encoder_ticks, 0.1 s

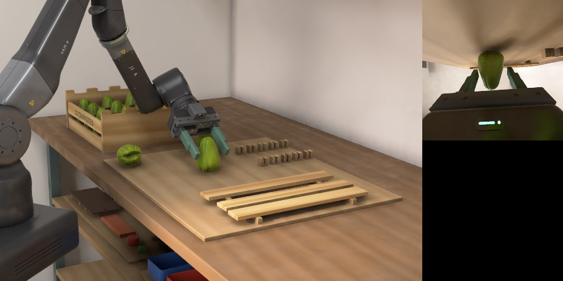R joints 19 47 101 -58 74 -32, 381 -337 59, -53 -68 -50, 79 -61 -1, 65. Torso joints 381. Camera -1004 -939 505, 88 38 -27, 40 -92 1
2259,2578,3199,1387,2894,1686,65,381

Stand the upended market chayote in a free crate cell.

2262,2568,3201,1397,2879,1678,65,381
